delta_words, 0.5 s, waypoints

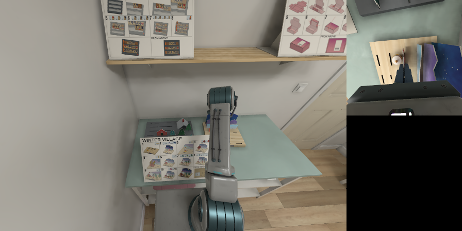R 345 702 623, -1 100 1, 4 -1 100, 1. Base. Head -3 43. Camera 810, 0 68 73, 100 0 0

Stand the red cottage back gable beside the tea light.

R down 13 close 1
